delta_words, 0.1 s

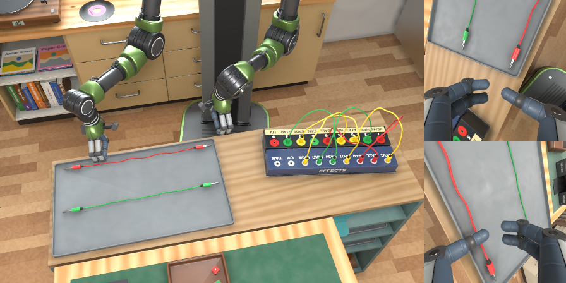R -379 1209 804, 17 82 -54, -5 -54 -84, 18, tips 0 -18 129, 12 17 130, -12 17 130. L 21 1173 901, -3 93 -35, -42 31 85, 18, tips 0 18 129, 12 -17 131, -12 -17 130. Base. Camera 1269, 0 81 59, 100 0 0

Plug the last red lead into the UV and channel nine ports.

R left 85 down 9 away 3 tipaway 8 ccw 3 tipleft 14 open 1t500499500i500500500m500500500 L left 43 down 34 tipnear 5 cw 6 tipright 14 open 1t500501501i500500500m500500500 B500500500
